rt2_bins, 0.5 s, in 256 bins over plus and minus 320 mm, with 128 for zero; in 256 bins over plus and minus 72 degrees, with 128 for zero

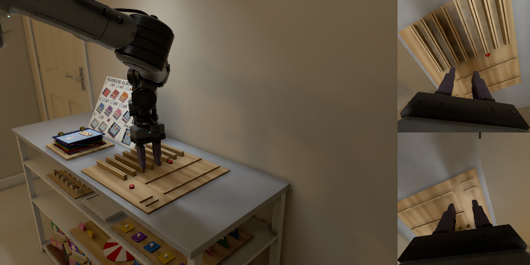R 404 -13 131, 0 0 -100, -98 -19 0, 39. L 440 187 157, 1 0 -100, 98 -22 1, 40. Base. Camera 187 -910 555, 37 86 -34, 92 -40 -1

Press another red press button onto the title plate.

0 118 146 115 128 128 138 140 146 128 114 128 128 155 139 128 128 128
